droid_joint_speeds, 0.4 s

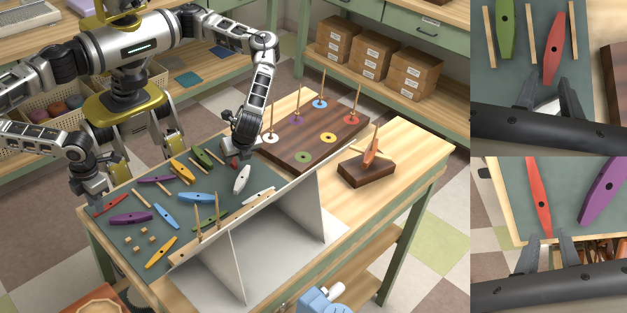R joints 89 76 -101 122 -96 80 -52, 350 -310 48, 0 0 -100, 99 16 0, 27. L joints 91 17 -105 71 -69 96 -144, 440 100 53, -41 11 -91, 27 96 -1, 30. Torso joints 378. Base. Camera 1229 -530 964, -58 46 -67, 62 78 0

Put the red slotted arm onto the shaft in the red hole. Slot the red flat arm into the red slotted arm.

[-0.13, -0.04, -0.06, -0.05, -0.12, -0.14, 0.02, 0.75, -0.11, -0.04, -0.03, -0.07, -0.06, -0.08, -0.04, 0.73, 0.000, 0.000, 0.000, 0.000]
